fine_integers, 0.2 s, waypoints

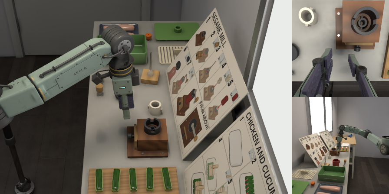R 723 83 100, 8 4 -100, 49 -87 1, 34. Base. Camera 1185 -740 1006, -32 67 -67, 89 45 2
72270,8348,9973,-30203,-7956,-1356,3417,0,0,0

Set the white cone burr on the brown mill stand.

71101,13045,12443,-29907,-7878,-2380,3418,-9,3,-1
